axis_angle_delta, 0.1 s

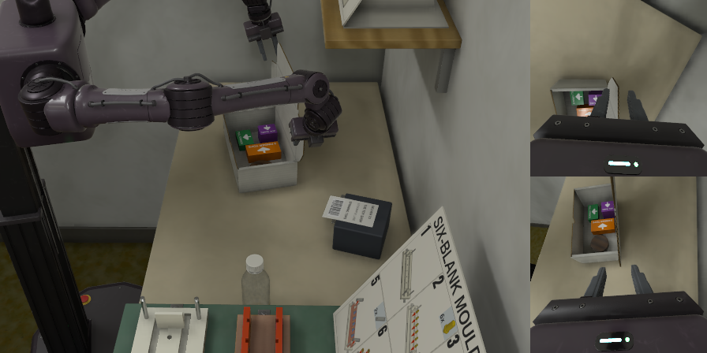R 658 -115 228, -2 60 -80, 100 0 -3, 43. L 656 326 245, 22 0 -97, 97 -1 22, 31. Base. Camera 316 -1369 1174, 14 76 -64, 98 -20 -2

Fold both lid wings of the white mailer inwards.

right position: 0.0 -0.1 0.0; rotation: 0.92 0.38 0.05 0.5; gripper: 4.0
left position: 0.0 0.0 0.0; rotation: 0.90 0.42 0.06 0.1
base: 0.0 0.0 0.0
